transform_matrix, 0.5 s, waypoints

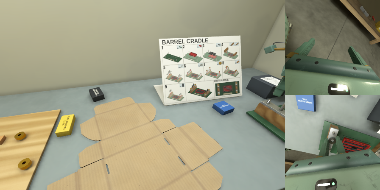R 490 -605 977, -1 0 -100, 50 -87 -1, 22. L -113 357 383, -86 -8 -51, -27 91 31, 110. Base. Head -14 34. Camera 224 -22 1234, 80 -20 -56, -25 -97 0
right matrix: 0.866 0.499 -0.015 0.490 0.499 -0.866 0.001 -0.605 -0.012 -0.008 -1.000 0.977; gripper: 0.022
left matrix: -0.439 -0.268 -0.857 -0.113 -0.402 0.912 -0.080 0.357 0.803 0.309 -0.509 0.383; gripper: 0.110
base: 0.000 0.000 0.000
head: -0.248 0.599

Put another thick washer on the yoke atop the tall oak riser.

right matrix: 0.866 0.500 -0.007 0.499 0.500 -0.866 -0.001 -0.608 -0.006 -0.003 -1.000 0.958; gripper: 0.000
left matrix: -0.440 -0.268 -0.857 -0.113 -0.401 0.912 -0.080 0.357 0.804 0.309 -0.509 0.383
